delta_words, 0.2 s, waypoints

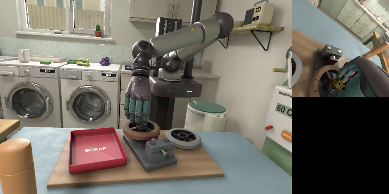R 5 233 551, 0 100 0, 0 0 -100, 21, tips 13 29 124, 21 66 125, 4 64 124, -13 62 122, -28 63 109. Camera 330, 2 28 96, 100 -7 0

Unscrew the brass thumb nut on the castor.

R up 1 ccw 49 close 14t503526490i499484495m500495498r500500500l500500500
